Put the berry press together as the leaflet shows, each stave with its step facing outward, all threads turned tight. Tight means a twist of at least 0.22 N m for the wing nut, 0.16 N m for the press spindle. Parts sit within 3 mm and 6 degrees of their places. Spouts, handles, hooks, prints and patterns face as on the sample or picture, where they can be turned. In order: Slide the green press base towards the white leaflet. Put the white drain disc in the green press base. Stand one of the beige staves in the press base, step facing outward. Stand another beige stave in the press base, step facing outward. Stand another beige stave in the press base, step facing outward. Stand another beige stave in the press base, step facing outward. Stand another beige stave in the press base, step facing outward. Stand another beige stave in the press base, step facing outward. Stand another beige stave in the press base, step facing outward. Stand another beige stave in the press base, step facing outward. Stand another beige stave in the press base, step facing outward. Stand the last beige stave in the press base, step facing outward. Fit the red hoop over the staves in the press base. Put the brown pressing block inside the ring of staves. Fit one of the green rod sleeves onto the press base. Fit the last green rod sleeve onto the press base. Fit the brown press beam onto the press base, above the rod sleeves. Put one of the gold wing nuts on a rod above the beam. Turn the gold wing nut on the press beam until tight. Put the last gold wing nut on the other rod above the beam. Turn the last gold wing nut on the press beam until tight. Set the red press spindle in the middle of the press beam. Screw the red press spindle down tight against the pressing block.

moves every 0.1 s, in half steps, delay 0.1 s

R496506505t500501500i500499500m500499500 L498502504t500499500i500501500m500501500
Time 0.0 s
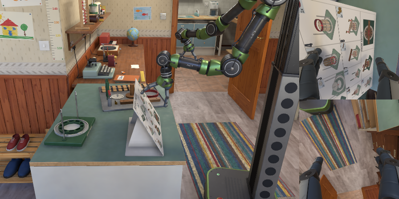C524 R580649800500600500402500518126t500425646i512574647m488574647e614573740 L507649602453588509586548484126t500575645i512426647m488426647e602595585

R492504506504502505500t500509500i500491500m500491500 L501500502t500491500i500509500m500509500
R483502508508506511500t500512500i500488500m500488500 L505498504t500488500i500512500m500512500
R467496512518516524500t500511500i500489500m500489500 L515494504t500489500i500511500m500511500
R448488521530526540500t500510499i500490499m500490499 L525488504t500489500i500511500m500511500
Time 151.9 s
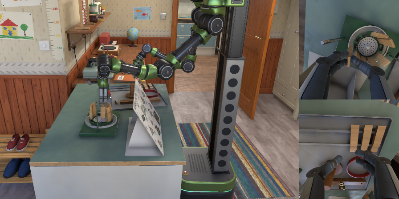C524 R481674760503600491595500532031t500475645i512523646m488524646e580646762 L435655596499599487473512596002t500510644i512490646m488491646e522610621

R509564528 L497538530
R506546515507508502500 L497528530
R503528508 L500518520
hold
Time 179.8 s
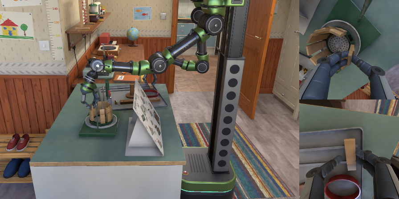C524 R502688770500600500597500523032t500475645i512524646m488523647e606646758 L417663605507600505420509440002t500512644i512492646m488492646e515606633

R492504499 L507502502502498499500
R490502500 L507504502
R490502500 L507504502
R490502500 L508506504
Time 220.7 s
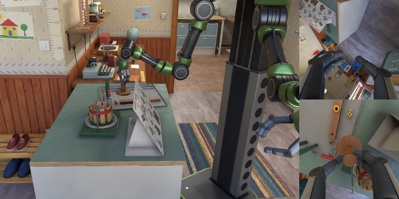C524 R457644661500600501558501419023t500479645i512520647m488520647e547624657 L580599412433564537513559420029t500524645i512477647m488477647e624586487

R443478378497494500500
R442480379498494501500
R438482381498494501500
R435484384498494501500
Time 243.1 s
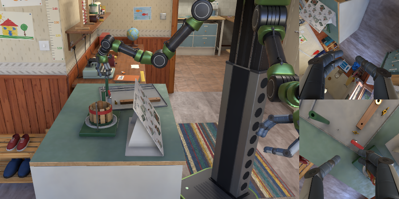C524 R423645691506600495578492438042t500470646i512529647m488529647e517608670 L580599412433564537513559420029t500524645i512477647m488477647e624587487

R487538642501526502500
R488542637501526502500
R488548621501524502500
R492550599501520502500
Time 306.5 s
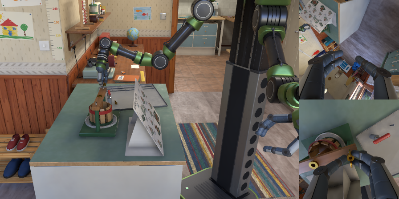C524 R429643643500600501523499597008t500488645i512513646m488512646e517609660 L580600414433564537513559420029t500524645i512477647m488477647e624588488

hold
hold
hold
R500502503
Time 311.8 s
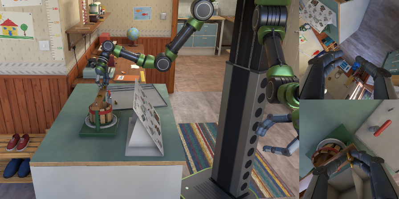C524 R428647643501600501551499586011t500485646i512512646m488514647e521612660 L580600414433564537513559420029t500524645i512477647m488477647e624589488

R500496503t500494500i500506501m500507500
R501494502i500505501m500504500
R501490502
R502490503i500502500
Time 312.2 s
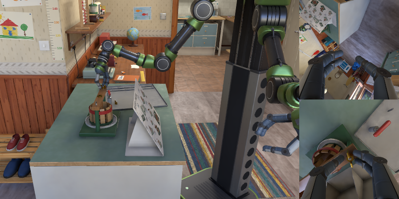C524 R428646643501600501551499586023t500479646i512518647m488520647e521612660 L580600414433564537513559420029t500524645i512477647m488477647e624589488

hold
Ri500501500
hold
hold
R502502516t500492500i500508500m500508500
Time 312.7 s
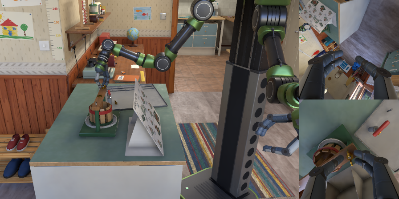C524 R428645643501600501551499586024t500479646i512520647m488520647e521612660 L580600414433564537513559420029t500524645i512477647m488477647e624589488

R502502529
R499502546m500506500
R498502554
R512502559
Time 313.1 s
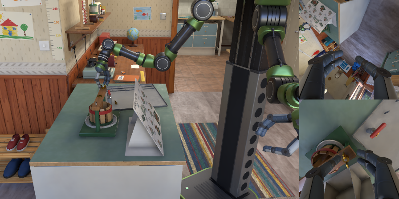C524 R428645647501600501551499586039t500471646i512527647m488527647e521612661 L580600414433564537513559420029t500524645i512477647m488477647e624589488

R531502554
R551504534t500502499
R561504504t500504499
R548504471t500505499
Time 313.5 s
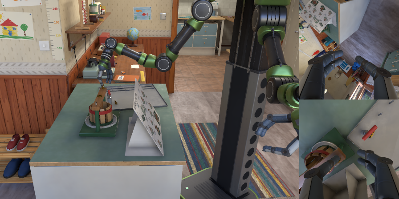C524 R433645654500600501551499586043t500468646i512528647m488528647e524613664 L580600414433564537513559420029t500524645i512477647m488477647e624589488

R526502448
R489502446t500502500
R460504457
R444504489t500497501
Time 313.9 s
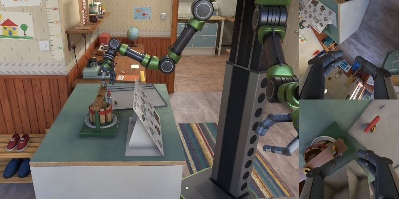C524 R436645647501600501551499586034t500476644i512528647m488528647e528616662 L580600414433564537513559420029t500524645i512477647m488477647e624589488

R442504523t500494501
R462504553t500493501
R495504566t500495501
R532502553t500499500
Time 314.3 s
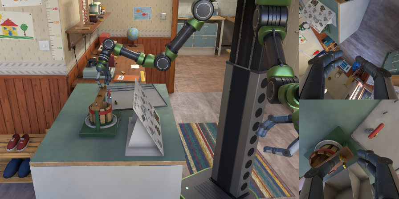C524 R429645649501600501550499586042t500469646i512528647m488528647e521612662 L580600414433564537513559420029t500524645i512477647m488477647e624589488

R558500527
R559500488t500503500
R544502459t500505499
R511504444t500505499
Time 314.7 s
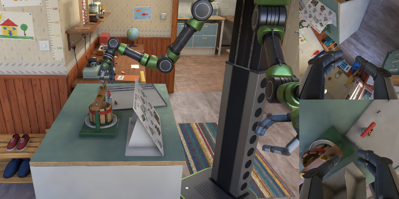C524 R436645653500600501551499586042t500469646i512528647m488528647e527615664 L580600414433564537513559420029t500524645i512477647m488477647e624589488

R476504445
R450504473
R440504503500500500500t500497501
R450504537t500494502
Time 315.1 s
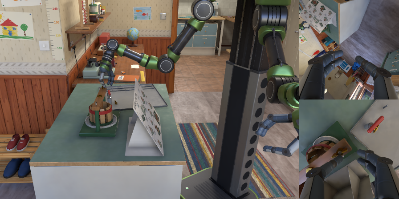C524 R434645645501600501551499586035t500476644i512528647m488528647e526615661 L580600414433564537513559420029t500524645i512477647m488477647e624589488

R476504561
R513504560t500498501
R542502546t500501500
R558500511
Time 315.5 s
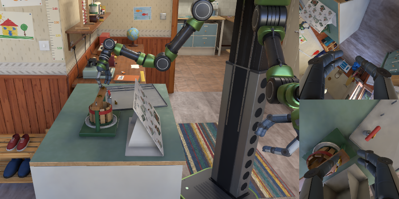C524 R430646653501600501551499586044t500467647i512528647m488528647e522612663 L580600414433564537513559420029t500524645i512477647m488477647e624589488

R556500478t500504499
R530502450t500505499
R498504441
R464504455
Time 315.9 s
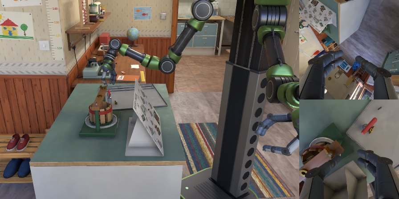C524 R437645649500600501552499586037t500474645i512528647m488528647e529616662 L580600414433564537513559420029t500524645i512477647m488477647e624589488

R441504482t500498500
R443504518
R456502548t500494501
R490504563
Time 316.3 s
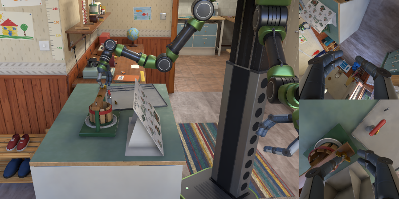C524 R430646646501600501551498586039t500472645i512528647m488528647e523613661 L580600414433564537513559420029t500524645i512477647m488477647e624589488

R524502559t500499500
R551502532
R560500500t500504500
R545502466
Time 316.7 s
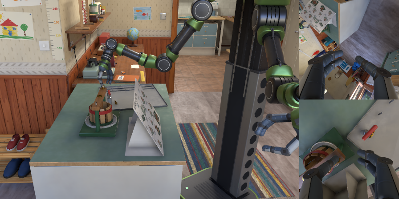C524 R434646654500600501551499586043t500468646i512528647m488528647e527615664 L580600414433564537513559420029t500524645i512477647m488477647e624589488

R519502446t500504500
R482504446
R455504464
R445504496t500497500
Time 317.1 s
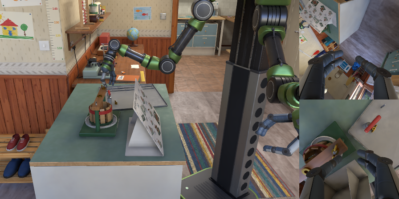C524 R435646646501600501551499586035t500476645i512528647m488528647e527615661 L580600414433564537513559420029t500524645i512477647m488477647e624589488

R448504527
R464504535t500495501
R479504528t500497501
hold
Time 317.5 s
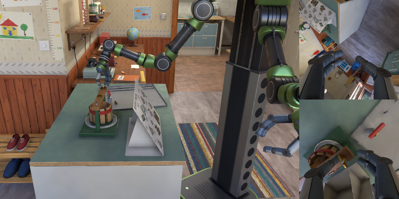C524 R429646648501600501551499586042t500469646i512528647m488528647e522612662 L580600414433564537513559420029t500524645i512477647m488477647e624589488

hold
Rt500503499
Rt500504499
R499500508
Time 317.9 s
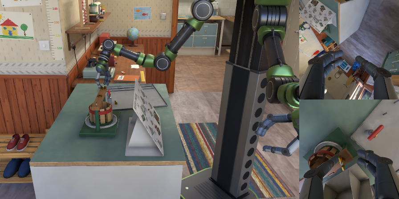C524 R428646649501600501551499586043t500467646i512528647m488528647e521612662 L580600414433564537513559420029t500524645i512477647m488477647e624589488

R496502515t500505499
R500502523t500506499
R503502528
R507504530t500506499
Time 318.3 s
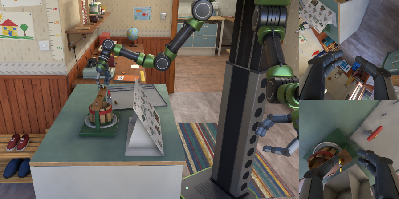C524 R428646651501600501551499586042t500468646i512528647m488528647e521612663 L580600414433564537513559420029t500524645i512477647m488477647e624589488

R512506529t500507499
R515508524t500508498
R518508521
R519508518t500510498
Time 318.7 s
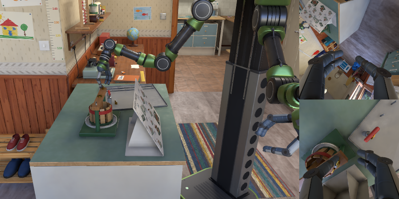C524 R429647653500600501551499586044t500466646i512528647m488528647e522612664 L580600414433564537513559420029t500524645i512477647m488477647e624589488

R519510516t500512498
R518510514t500514498
R516510511t500515498
Rt500516497
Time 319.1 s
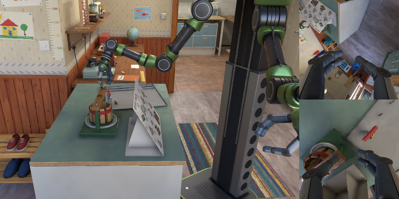C524 R431647655499600501552500586045t500465646i512528647m488528647e524614664 L580600414433564537513559420029t500524645i512477647m488477647e624589488

Rt500517497
Rt500518497
Rt500519497
R510506510t500509499i500499500m500499500
R507502510t500510498i500494499m500494499
R503494510t500519494i500487496m500486496
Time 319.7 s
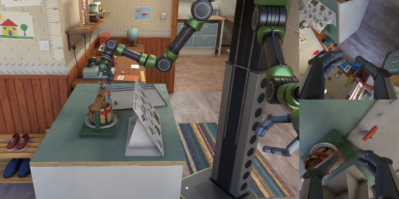C524 R431647655500600501552500585045t500464646i512526647m488526647e525614664 L580600414433564537513559420029t500524645i512477647m488477647e624589488

R499482516500496497500t500529490i500480493m500480493
R498470527500494497500t500531489i500483494m500483494
R511472552499488498500t500525492i500492498m500492498
R521488572500482500500t500486506i500516505m500516505
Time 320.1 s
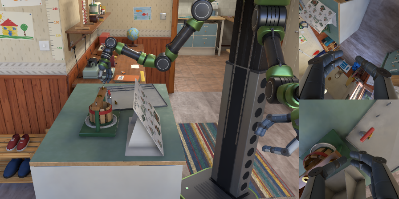C524 R431643658501600501550499587000t500492637i512507640m488507641e523612666 L580600414433564537513559420029t500524645i512477647m488477647e624589488

R534520589500478500500m500519506
R542546596500476500500i500515504
R545570594500474500500
R544586585498474501500
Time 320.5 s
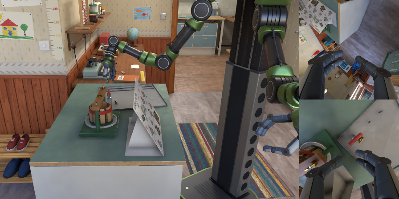C524 R436647671500600501540499592034t500474645i512524646m488525646e525613670 L580600414433564537513559420029t500524645i512477647m488477647e624589488

R540600573500476500500
R533612560499478498500
R526620545499482498500
R518624534500486500500
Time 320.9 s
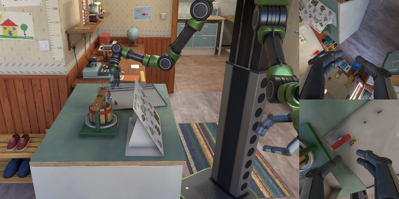C524 R443665683501600500526500597036t500473645i512525646m488526646e529615675 L580600414433564537513559420029t500524645i512477647m488477647e624589488

R512618523
R506606515
R504578509
R502552506
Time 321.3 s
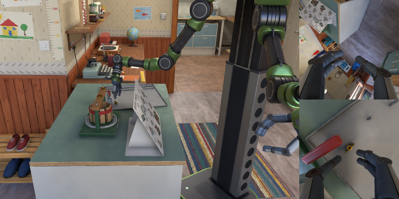C524 R444681686500600500522499597036t500473645i512525646m488526646e529615676 L580600414433564537513559420029t500524645i512477647m488477647e624589488

R502528503
hold
hold
R501504502
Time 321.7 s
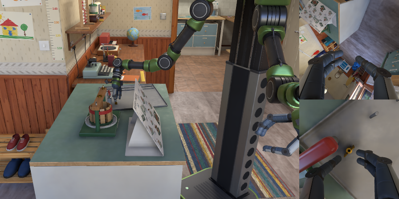C524 R445686686500600501522499597036t500473645i512525646m488526646e529615676 L580600414433564537513559420029t500524645i512477647m488477647e624589488

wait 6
R501508502498498501500
R503516500497496500500
R503528500497494500500
R500534500
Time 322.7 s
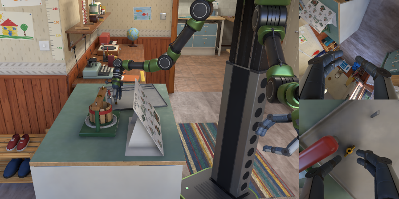C524 R445687685500600500521500598036t500473645i512525646m488526646e529615676 L580600414433564537513559420029t500524645i512477647m488477647e624589488

R496534501
R492528499
R490520500
R487512500
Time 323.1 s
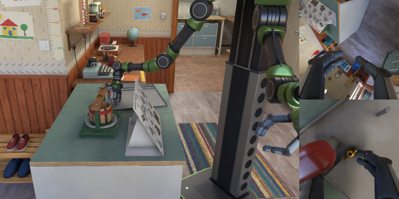C524 R444692685500600499520500598036t500473645i512525646m488526646e526613677 L580600414433564537513559420029t500524645i512477647m488477647e624589488

hold
hold
hold
hold
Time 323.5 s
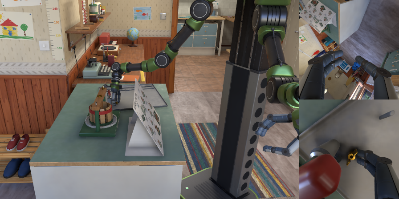C524 R443693685500600500520500598036t500473645i512525646m488526646e524611677 L580600414433564537513559420029t500524645i512477647m488477647e624589488

R497504502t500503500i500497500m500496500
R495502504t500504500i500496500
R494502505t500504500m500496500
R494502505t500504500i500496500m500496500
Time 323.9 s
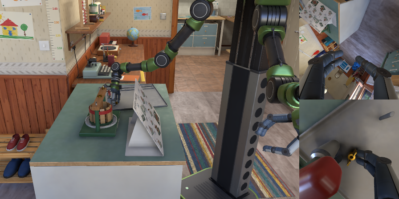C524 R442693685500600500520500598032t500475645i512524646m488524646e523611677 L580600414433564537513559420029t500524645i512477647m488477647e624589488

Rt500504500i500496500m500496500
R498502507t500504500i500496500m500496500
Rt500504500i500496500m500496500
R503502508t500504500i500496500m500496500
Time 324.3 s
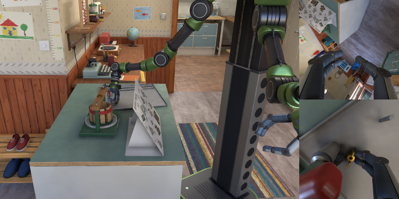C524 R441693685500600499520500598023t500479645i512519646m488519646e522610678 L580600414433564537513559420029t500524645i512477647m488477647e624589488

Rt500504500i500496500m500496500
Rt500504500i500496500m500496500
Rt500504500i500496500m500496500
Rt500504500i500496500m500496500
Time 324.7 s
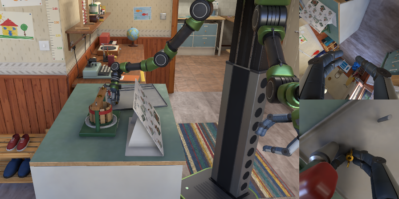C524 R442693686500600499520500598013t500484645i512515646m488515646e523610678 L580600414433564537513559420029t500524645i512477647m488477647e624589488

Rt500499500i500501500m500496500
Ri500501500m500495500
Rt500503499i500498499m500499499
Rt500507498i500495499m500498499
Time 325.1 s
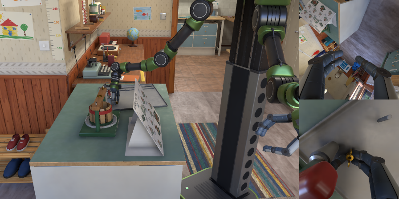C524 R442693686500600500520500598011t500484645i512514647m488511647e523610678 L580600414433564537513559420029t500524645i512477647m488477647e624589488

Rm500499499
Rt500505499i500496499
Rm500497499
Ri500495498
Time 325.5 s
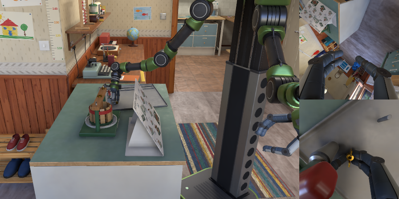C524 R442693686500600500520500598009t500487645i512514647m488512646e523610678 L580600414433564537513559420029t500524645i512477647m488477647e624589488

Rt500505498
hold
hold
R500496503m500496498
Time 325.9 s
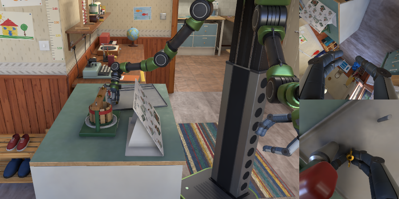C524 R442693686500600500520500598008t500487645i512513646m488511646e523610678 L580600414433564537513559420029t500524645i512477647m488477647e624589488

R501488502
R510472500t500505498
R524456495500498500500i500494498
R540442477500496500500
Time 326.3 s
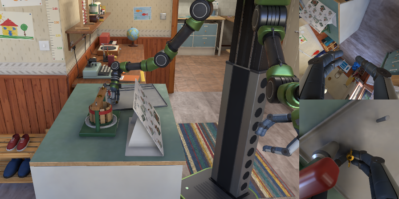C524 R442691686500600500520500598008t500487645i512513646m488511646e524611677 L580600414433564537513559420029t500524645i512477647m488477647e624589488

R549434456500494500500t500506498
R545430426500494500500
R535428404500494500500
R520430387499494498500
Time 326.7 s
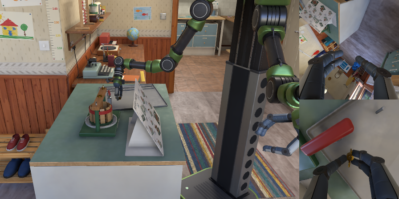C524 R449679677500600500517500599008t500487645i512513646m488511646e536619670 L580600414433564537513559420029t500524645i512477647m488477647e624589488

R510432380499494498500
R500434377499492498500
R496436378
R492438376497492500500
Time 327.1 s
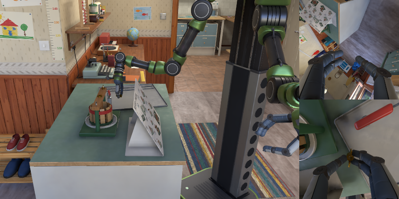C524 R451669660500600500514500599008t500487645i512513646m488511646e539621665 L580600414433564537513559420029t500524645i512477647m488477647e624589488

R489440376
R485440374498492501500
R482442373500494500500
R478444374500492500500
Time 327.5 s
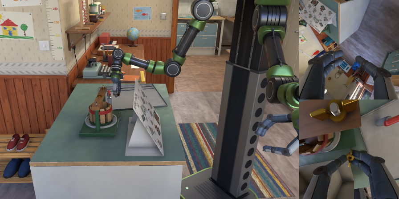C524 R449659639500600500510500600008t500487645i512513646m488511646e536620659 L580600414433564537513559420029t500524645i512477647m488477647e624589488

R475444374499494498500
R472446376497494500500
R469448376497494500500
R464452375498492501500
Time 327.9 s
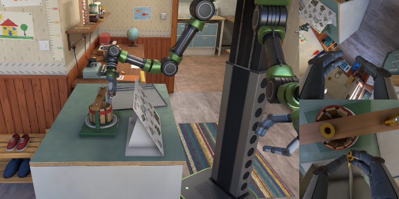C524 R445649618501600500506500600008t500487645i512513646m488511646e529616652 L580600414433564537513559420029t500524645i512477647m488477647e624589488

R458454377
R449460378500494500500
R442468386500494500500
R445484406498494501500
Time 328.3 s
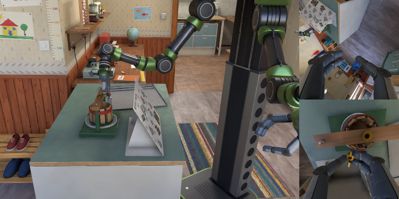C524 R437641595501600501502499600008t500487645i512513646m488511646e516605640 L580600414433564537513559420029t500524645i512477647m488477647e624589488

R453500430498494501500
R468510461
R484514482 L502498506
Ri500493498
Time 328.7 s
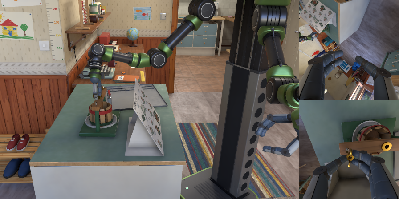C524 R429641583501600501499500600008t500487645i512513646m488511646e509597634 L580600414433564537513559420029t500524645i512477647m488477647e624589489

hold
R501502504
hold
hold
